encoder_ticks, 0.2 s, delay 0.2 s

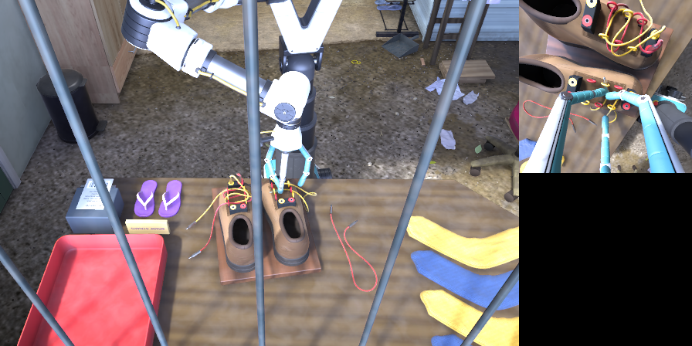R joints 106 39 -121 109 -96 69 82, 480 -150 909, 14 -10 -99, -96 21 -16, 36, tips 0 -5 201, -2 8 198, -52 30 200. Torso joints 395. Base. Camera 1298 -304 1835, -69 8 -72, 14 99 -2
3249,2495,677,3283,956,2834,2983,36,0,-5,201,-2,8,198,-52,30,200,395,0,0,2048

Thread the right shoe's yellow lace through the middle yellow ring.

3245,2497,679,3270,962,2844,3032,49,0,-15,197,19,-1,200,-53,30,199,395,0,0,2048
